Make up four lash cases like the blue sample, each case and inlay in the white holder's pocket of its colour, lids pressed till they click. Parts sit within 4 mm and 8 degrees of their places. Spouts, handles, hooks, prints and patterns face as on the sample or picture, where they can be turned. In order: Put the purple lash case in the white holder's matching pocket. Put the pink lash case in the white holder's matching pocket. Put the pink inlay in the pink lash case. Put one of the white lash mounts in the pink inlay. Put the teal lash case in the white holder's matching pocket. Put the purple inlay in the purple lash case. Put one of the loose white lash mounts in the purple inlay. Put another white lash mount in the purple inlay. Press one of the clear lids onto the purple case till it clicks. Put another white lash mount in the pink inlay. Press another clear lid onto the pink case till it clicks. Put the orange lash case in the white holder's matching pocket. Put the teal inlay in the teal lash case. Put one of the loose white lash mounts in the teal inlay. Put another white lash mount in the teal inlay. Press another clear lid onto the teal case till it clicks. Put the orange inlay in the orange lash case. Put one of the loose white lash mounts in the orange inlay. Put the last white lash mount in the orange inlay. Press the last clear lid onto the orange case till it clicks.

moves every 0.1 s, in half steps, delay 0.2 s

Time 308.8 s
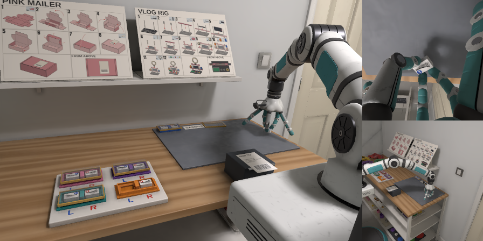C520 R609599515500600500548500588022t500481647i607465634m511516647r489516647l393465634e596501420

R402476417500484500500l504501503
R400490415500482500500
R400498415500482500500
R401498413498482500500
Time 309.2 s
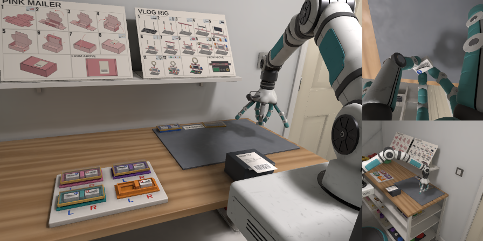C520 R593588502500600501540500592022t500481647i602467638m511516647r489516647l394466635e589482409

R401498413498482500500
R402498415498482500500
R402498415498482500500
R402498415500482502500m501497499r500496499
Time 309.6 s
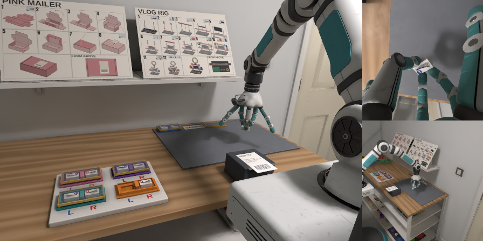C520 R572588484500600501527499596022t500481647i602467638m511516647r489516647l398467638e580470398

R402498415500482502500
R402498415498484500500
R402498415498484500500
R402498415498482502500
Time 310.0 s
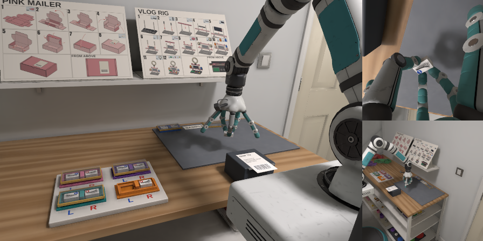C520 R550588466500600501514499599022t500481647i602467638m512516647r489516647l398467638e572463387

R404498414498482502500
R404498416498482500500
R402498417500482500500
R402498417500482502500
